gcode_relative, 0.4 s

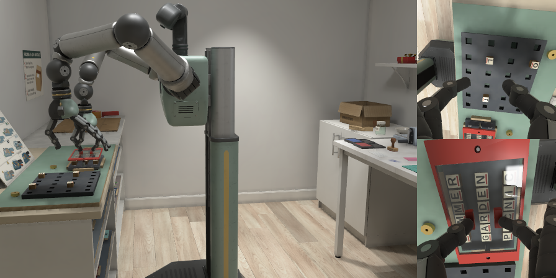R 445 -20 88, 0 0 -100, -100 -1 0, 34, tips 0 -27 144, 23 86 142, 0 24 146, -23 79 144. L 458 350 180, -6 1 -100, 100 1 -6, 43, tips 0 31 145, 23 -103 129, 0 -30 146, -23 -102 129. Base. Camera 216 1772 454, -15 -97 -19, -99 16 0

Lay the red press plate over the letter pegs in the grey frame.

T1 G91 G1 X0.0 Y0.5 Z-7.6 A0.0 B0.0 C0.0 S19.7
T2 G91 G1 X0.0 Y0.0 Z0.0 A0.0 B0.0 C0.0 S43.9
